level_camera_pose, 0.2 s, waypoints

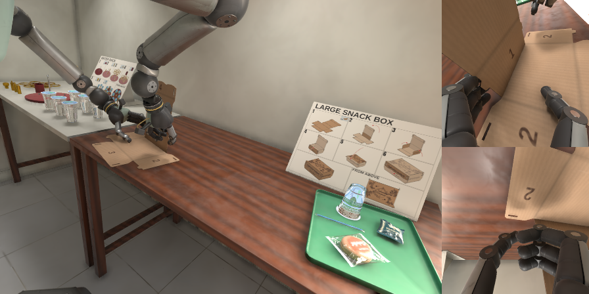R -146 319 768, 26 89 38, -85 3 52, 0, tips 0 0 145, 23 11 108, 0 11 108, -23 11 108. L -316 367 937, 81 50 -29, -48 30 -82, 90, tips 0 55 145, 23 -53 146, 0 -52 147, -23 -52 147. Base. Camera 400, 5 38 92, 99 -13 0
R464580442526589538415503552000t500500500i500500500m500500500r500500500 L421592484581550471452530418090t500500500i500500500m500500500r500500500 B500500500

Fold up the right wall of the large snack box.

R463581440525590535423496564000 L420594484581551473452533418097t500506499i500501500
